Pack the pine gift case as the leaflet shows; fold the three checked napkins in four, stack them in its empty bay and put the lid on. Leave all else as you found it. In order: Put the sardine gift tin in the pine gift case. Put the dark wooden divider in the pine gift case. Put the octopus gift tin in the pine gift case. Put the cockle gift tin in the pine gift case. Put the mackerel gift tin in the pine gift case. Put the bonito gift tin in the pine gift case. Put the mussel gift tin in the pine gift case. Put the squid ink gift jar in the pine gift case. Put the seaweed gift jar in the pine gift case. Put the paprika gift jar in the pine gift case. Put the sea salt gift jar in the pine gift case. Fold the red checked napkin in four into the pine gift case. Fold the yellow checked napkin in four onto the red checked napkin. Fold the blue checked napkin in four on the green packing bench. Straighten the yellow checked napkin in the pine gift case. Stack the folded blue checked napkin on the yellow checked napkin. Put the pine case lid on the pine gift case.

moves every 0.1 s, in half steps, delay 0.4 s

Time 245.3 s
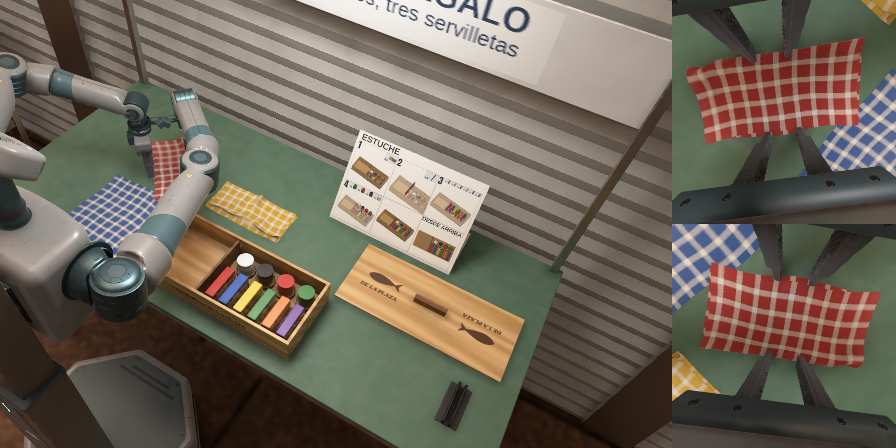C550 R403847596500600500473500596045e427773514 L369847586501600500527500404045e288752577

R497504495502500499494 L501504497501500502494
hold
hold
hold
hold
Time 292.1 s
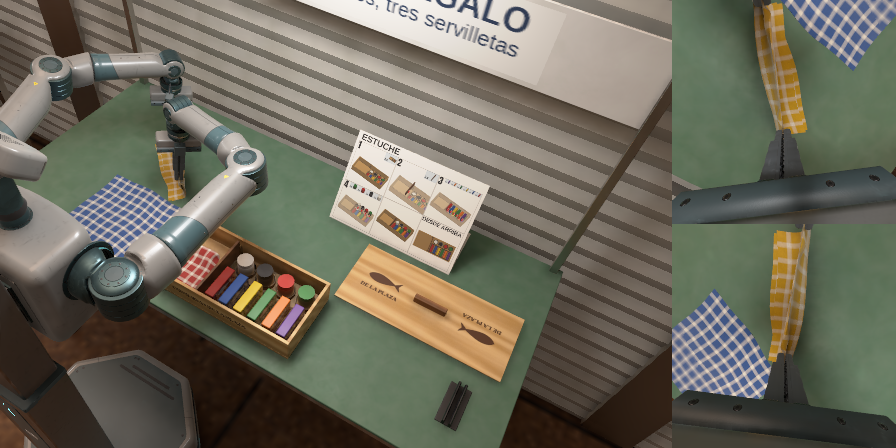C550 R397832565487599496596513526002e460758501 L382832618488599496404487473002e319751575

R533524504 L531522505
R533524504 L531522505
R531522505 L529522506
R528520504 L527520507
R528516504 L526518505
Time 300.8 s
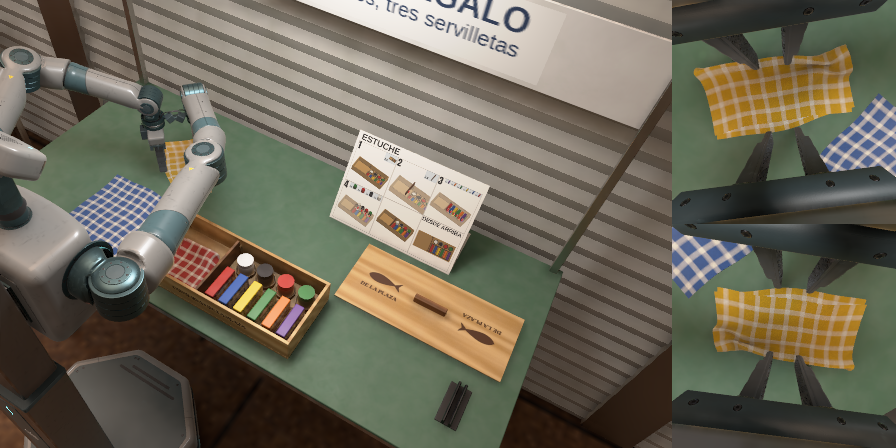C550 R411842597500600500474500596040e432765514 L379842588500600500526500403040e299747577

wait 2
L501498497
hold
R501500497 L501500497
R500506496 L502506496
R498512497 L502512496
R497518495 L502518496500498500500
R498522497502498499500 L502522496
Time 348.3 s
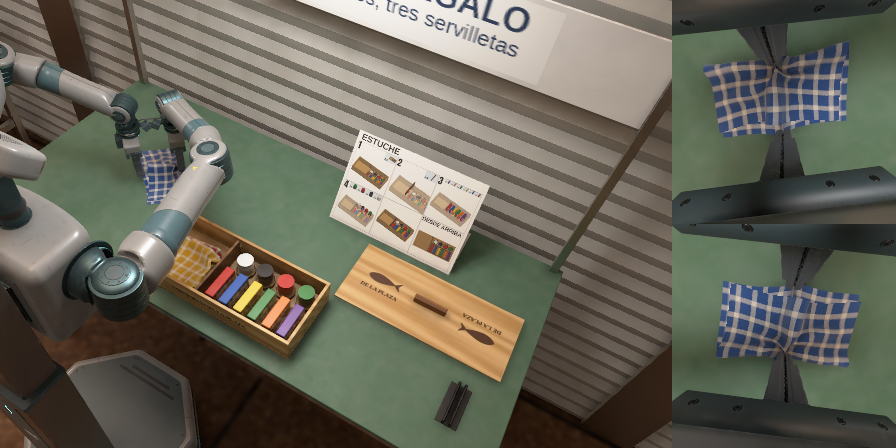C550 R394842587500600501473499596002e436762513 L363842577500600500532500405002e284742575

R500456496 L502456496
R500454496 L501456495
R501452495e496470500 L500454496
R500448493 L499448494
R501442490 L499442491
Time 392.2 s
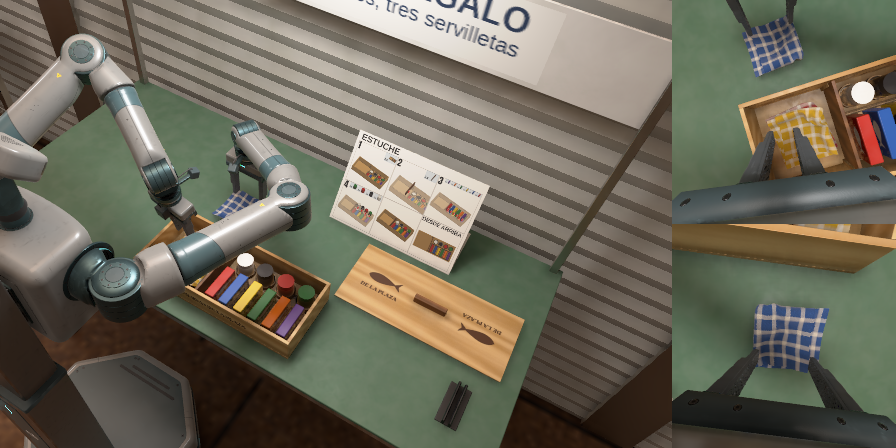C550 R454838553500600501415499552090e488758476 L414821503509598515577503437035e358714547

R505492485500530500500 L498494524498530504500
R507492484500530500494 L499496526498530504500
R507490484499532498500 L500496528499530503500
R507492484499532498494 L500498528499530503500
R507492484500532500500e505492492 L500498528499530503500e481512518
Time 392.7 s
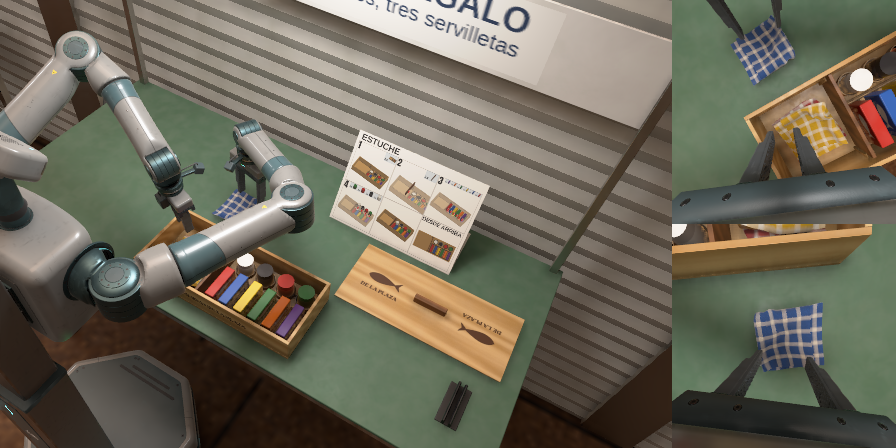C550 R456836551500600501428499569079e490757473 L414819508507599512562505422035e354715552

R507492484500532500494 L498498529498528504500
R508492486498530501500 L500498528498528504500
R507492484498530501494 L500498528498528504500
R507492484500530500500 L500498528499530503500
R507490484500532500494 L500498528499530503500
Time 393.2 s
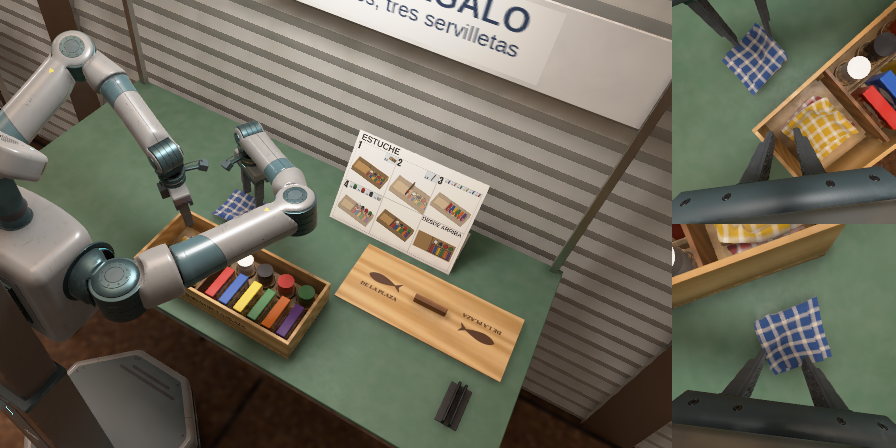C550 R458835548500600501445500584067e492756470 L414819514506599509544505410035e349718556

R505490485500532500500 L499498526499530503500
R505490485500532500494 L497498527498530504500
R506492487500532500500 L498498529498530504500
R508492486500532500494 L498500529498530504500
R505492485500530500500 L500500528499530503500
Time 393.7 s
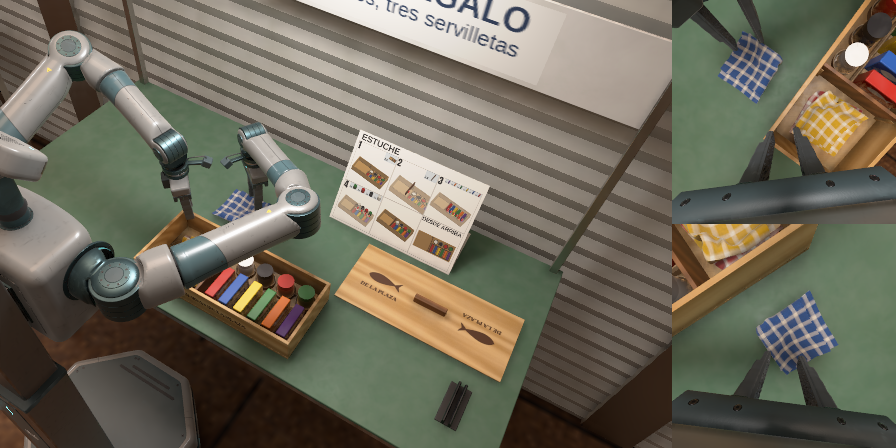C550 R460834546500600501463500593049e494754467 L415819519506600506526505404035e345721559

R504492484500530500497 L500498528499528503500
R503492485500530500500 L500498528499528503500
R503494485500532500500e503494494 L502498527498528504500e492512507
R501494486500532500500 L501500525498530504500
R501494486500532500500 L503502524498530504500
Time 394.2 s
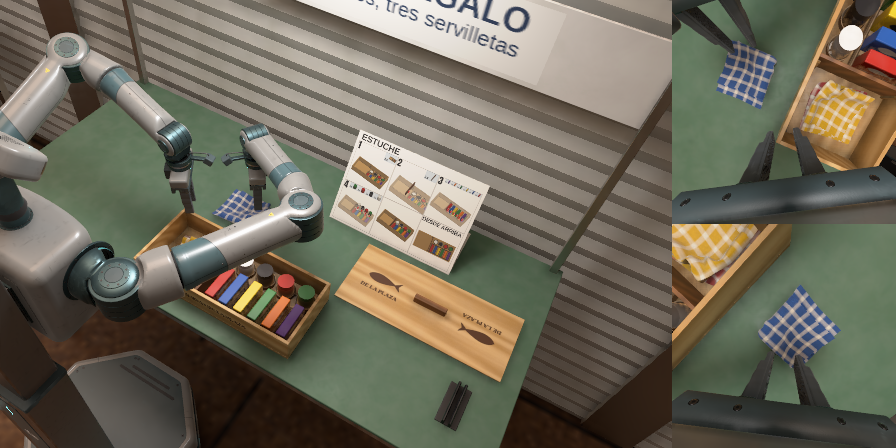C550 R462832543500600501485499599037e496754465 L415819525504600504505503400035e342724562

R500494484500530500500 L503504524499530503500
R498496485500530500500 L507508524499528503500
R495496480500530500500 L512514528499526503500
R491496473498528501500 L519520528499526503500
R484498465498528501500 L526530529500524500500
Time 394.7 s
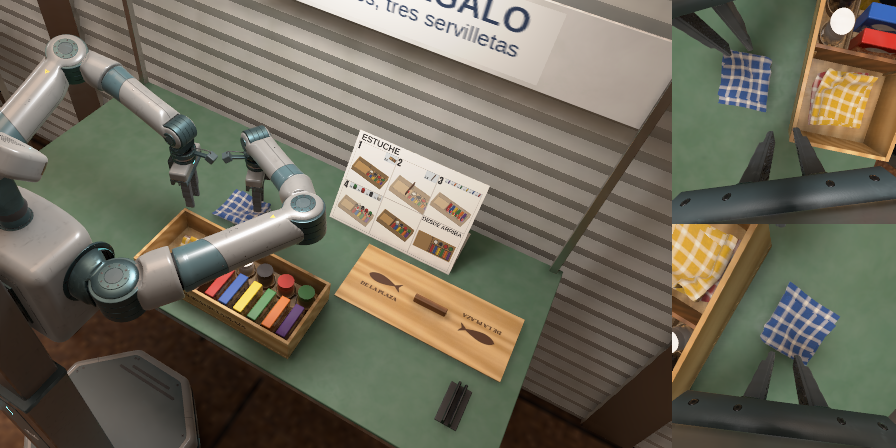C550 R463831540500600501510499600034e497753462 L416819531502600501482502402035e340727564

R477502460498526501500 L534538526500520500500
R468504458500526500500 L538544524502518499500
R467508459500526500500 L537548520502518499500
R467512464500524500500e503504494 L533546517502516499500
R471518471500520500500e500504500 L526546513500512500500
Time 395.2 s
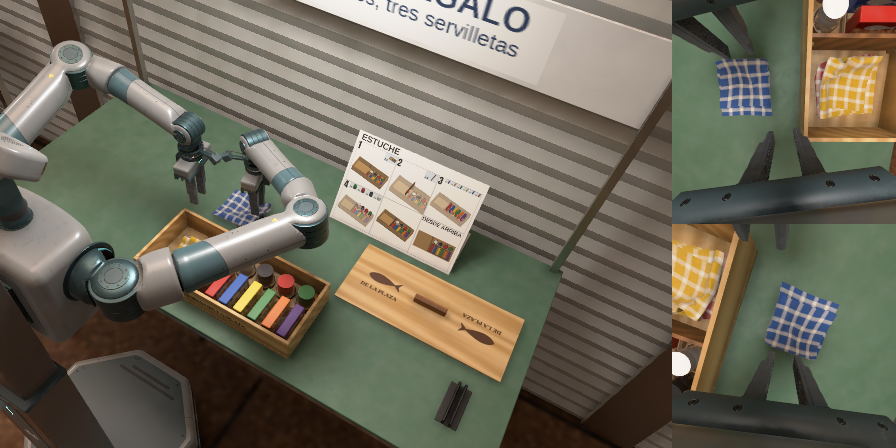C550 R462831535500600501530499595034e499753459 L419822537500600500463500407035e342732565

R479526480 L517544509
R484534489 L509542504
R490534494 L504536500501502497500
R495530499 L501530497
R497518499 L499518498
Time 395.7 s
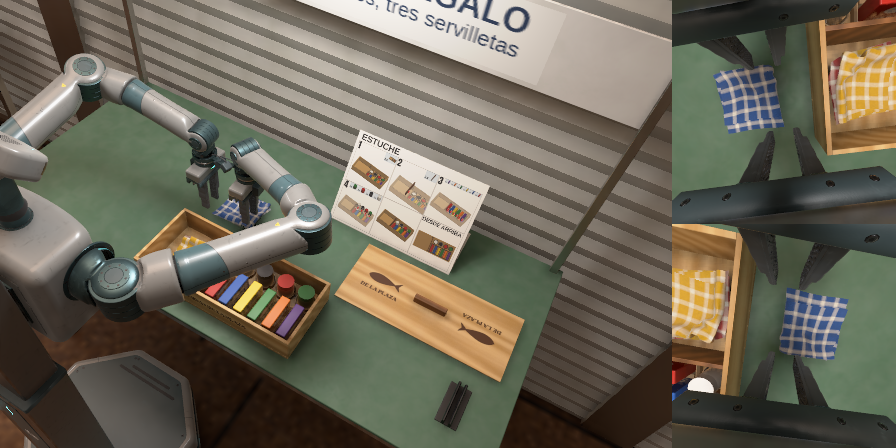C550 R456833528500600501547499588034e500753455 L426832541499600500452500412035e348740564

R497510499
hold
hold
hold
L495488499e501490497
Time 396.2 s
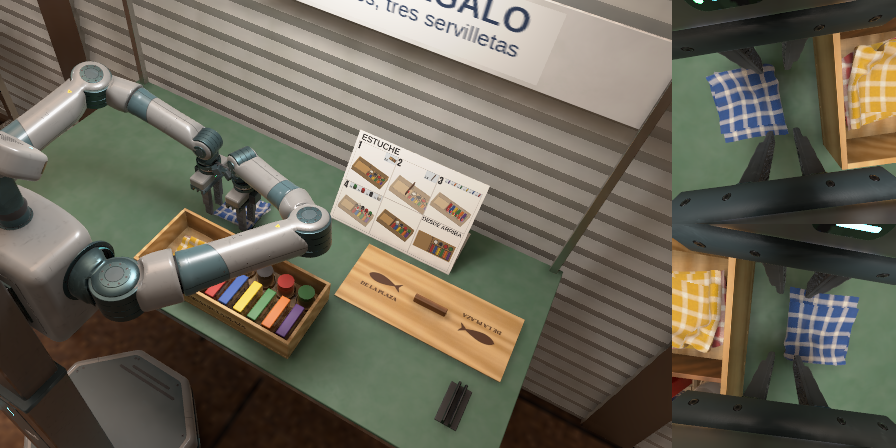C550 R455840526500600501549499587034e500756456 L428840542500600500451500413035e350746564

L493478500
L490456499
L487440498
L484424496
L481418491
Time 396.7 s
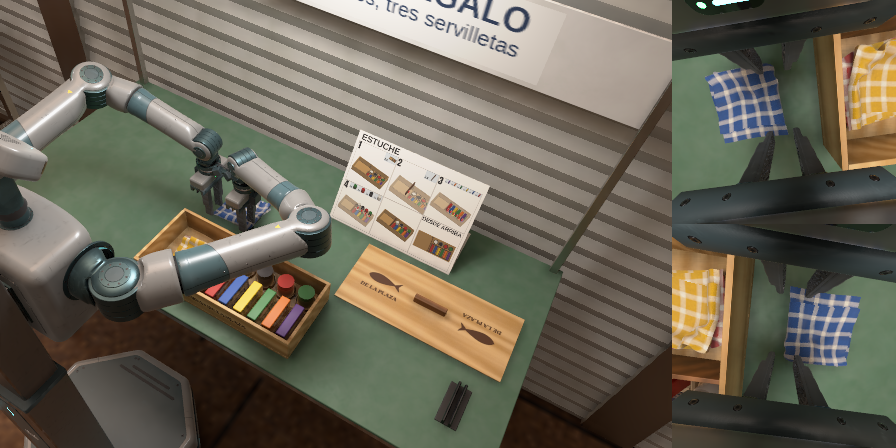C550 R455840526500600501549499587034e500757456 L428839541500600500451500413035e350746564

L474422476
L469436456e486454496
L464458431e498462492
L460476417e503466489
L459490406
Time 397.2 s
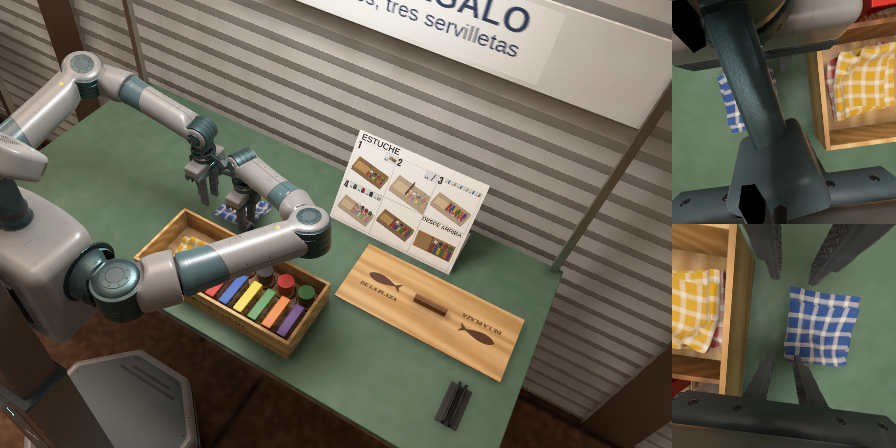C550 R455840526500600501549499587034e500757455 L425826541500600500451500413035e347738564

L459494403
L458496402
L458496402
L461500402
L466506406e533490478
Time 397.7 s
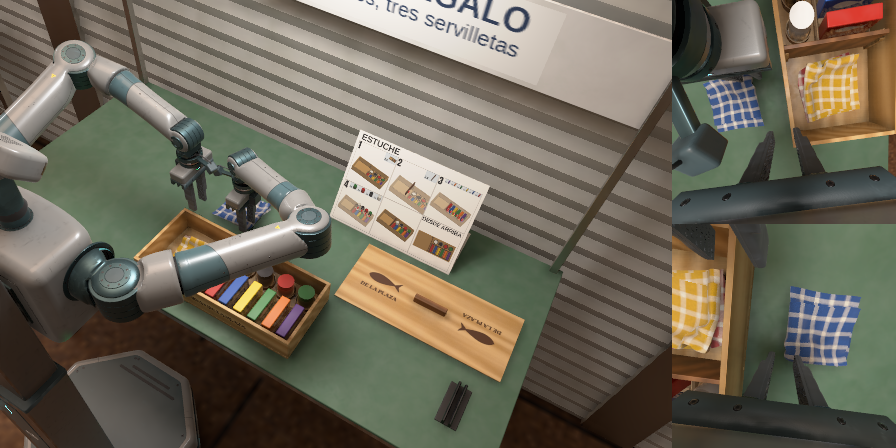C550 R455840526500600501549499587034e500757455 L419820526500600501451501413035e345729563

L476522419e540502477
R497498499 L486538436e542516480
L498554453e542534485
L507562465
L510564473
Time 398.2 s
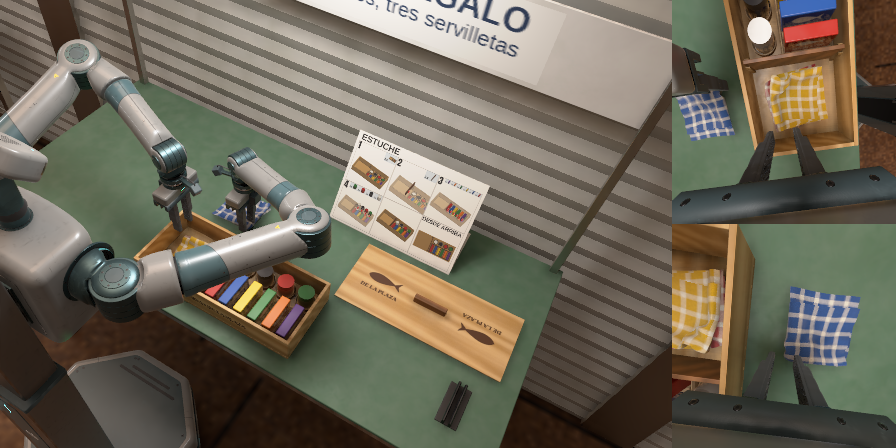C550 R455840526500600501549499587034e500757456 L412820506500600501451501413035e350726559

L512560477
L509550483
L505540488
L501534495
L498530497
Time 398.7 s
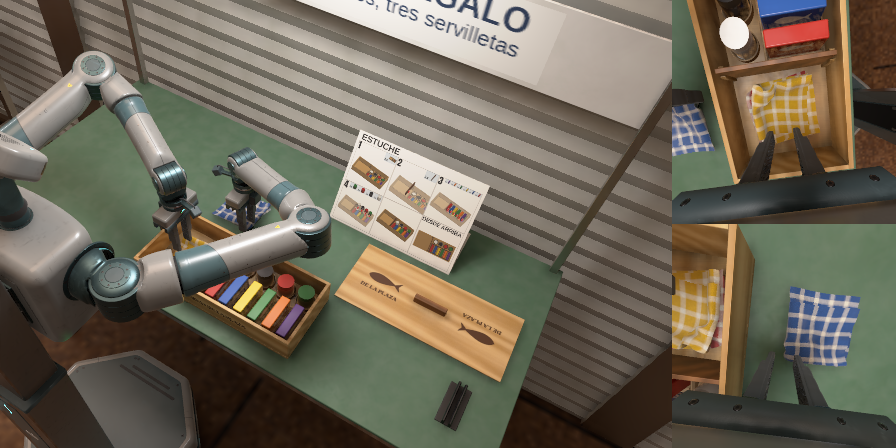C550 R455840526500600501549499587034e500757456 L412831498500600500451500413035e358731555

L499528498
L497526499
L497520499
L497516499
L497512499
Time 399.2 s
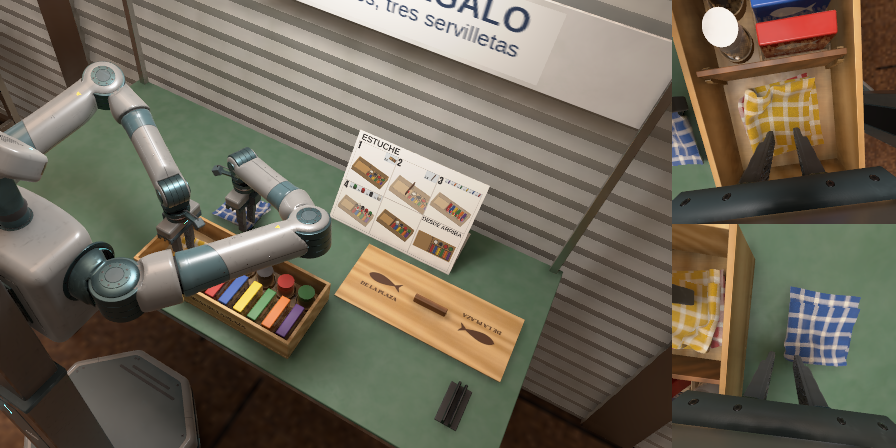C550 R455840526500600501549499587034e500757456 L414840496500600500451500413035e363738554

L497510499
L497506499
L497502499500500500497
L495500496500500500509
L493500492e504496495
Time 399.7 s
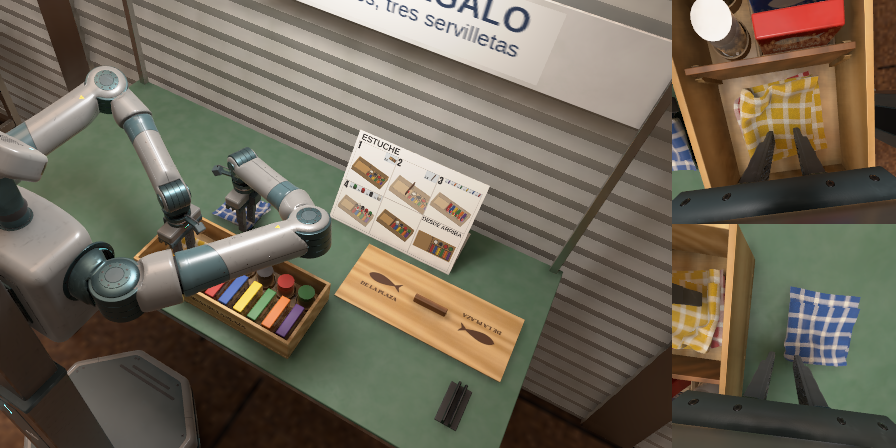C550 R455840526500600501549499587034e500757456 L414844496500600500451500413035e363741554

L491500489
L488500488
L487500487
L487500487
L489502486
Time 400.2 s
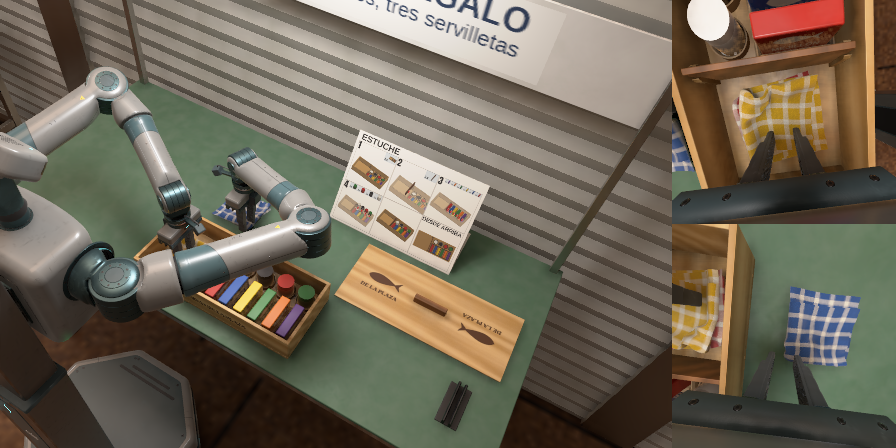C550 R455840526500600501549499587034e500757456 L413844495500600500451500413034e364742554

L489502486
L489500486
L490500487
L492500491
L494500494
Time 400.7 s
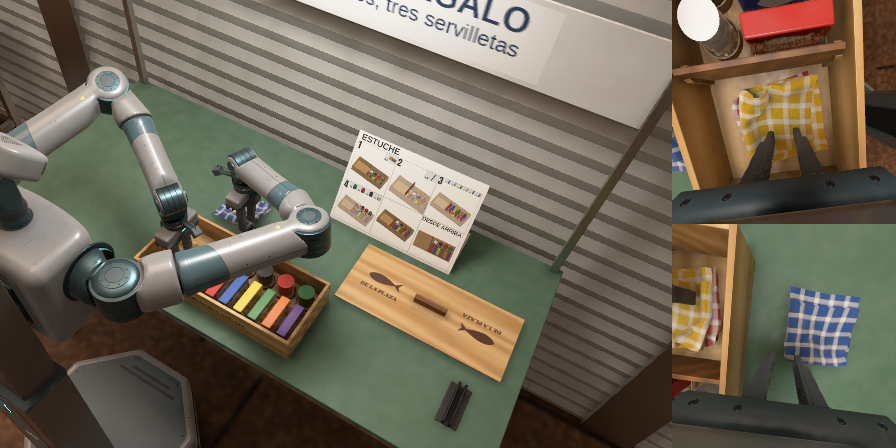C550 R455840526500600501549499587034e500757456 L412844493500600500451500413034e365741553

L495492496
L496482498
L496466498
L497456499
L497448499
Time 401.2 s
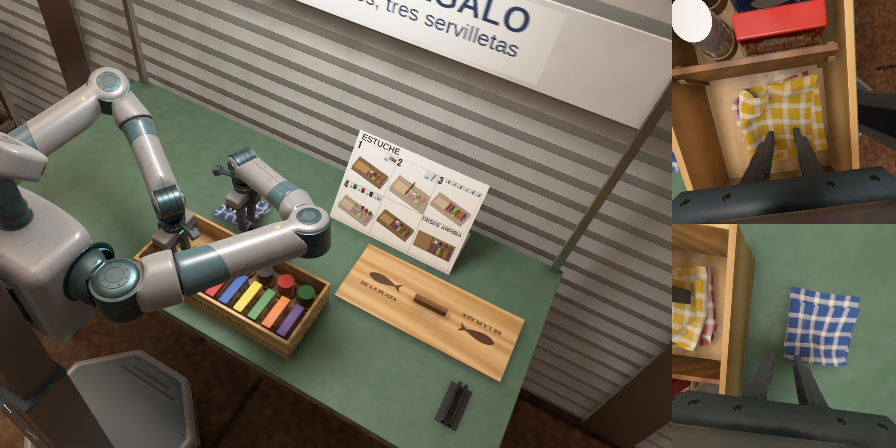C550 R455840526500600501549499587034e500757456 L411844491500600500451500413034e365741552

L497448499
L497454499
L497462499
L497476499
hold
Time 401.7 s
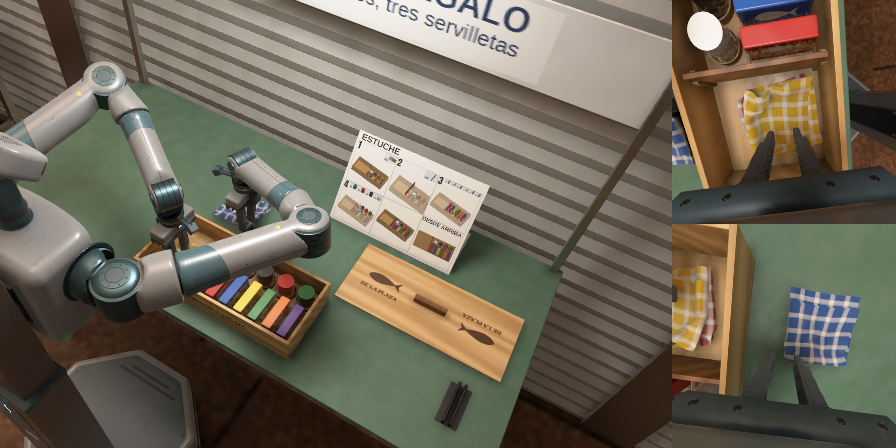C550 R455840526500600501549499587034e500757456 L411837491500600500451500413034e364736553

hold
hold
L496500500500496500527
L497502502500492500500
L495504503500488500500
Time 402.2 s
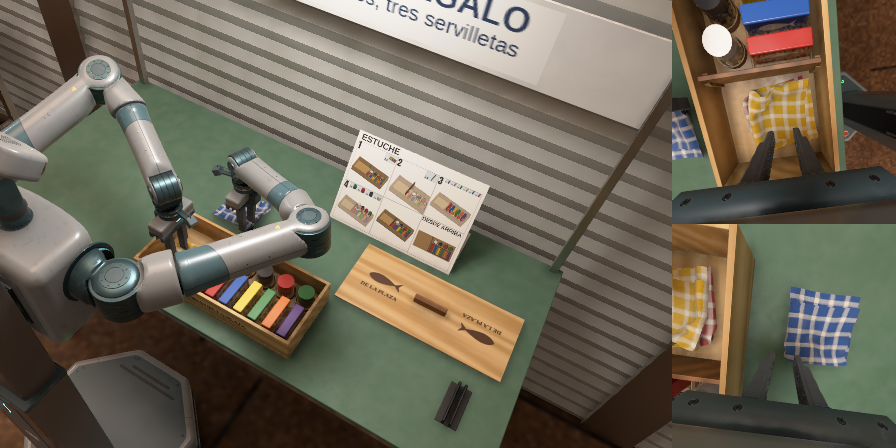C550 R455840526500600501549499587034e500757456 L411831491500600500451500413034e362732553

L494506506500484500500
L492506507500482500500
L493508509500480500500
L493508509502480499500e497498502
L493508509502478499500
L493508509500480500500
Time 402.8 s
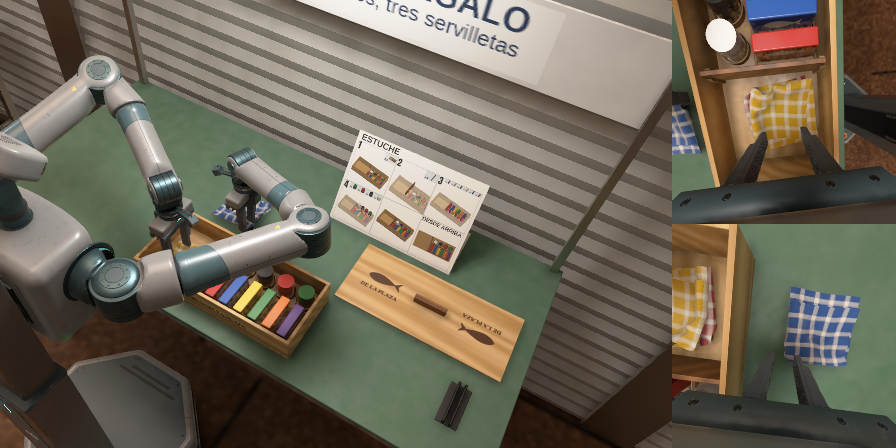C550 R455840526500600501549499587034e500757456 L410832491500600500456500410061e362732553

L492508507500480500500
L493508509500480500500
L493506509500478500500
L493506509500478500500
L492508507500478500500
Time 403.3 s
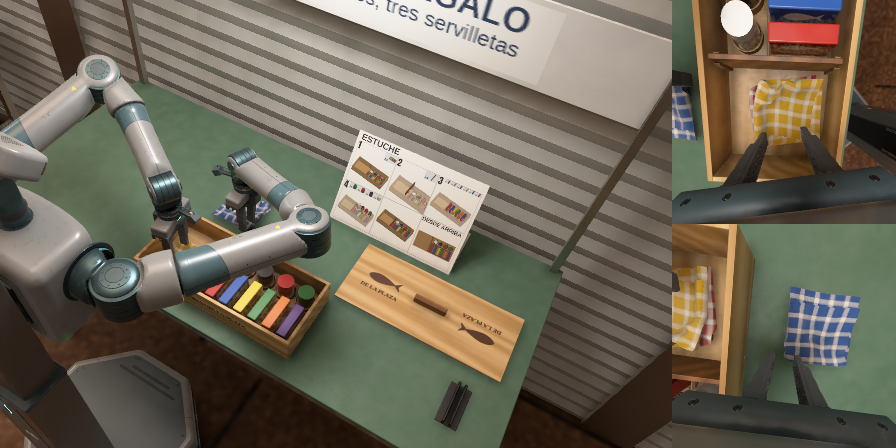C550 R455840526500600501549499587034e500757456 L409834493500600501469501405061e361732553

L492508507500480500500
L492508507500480500500
L493508509500480500500
L493508509502480499500
L494508506502480499500
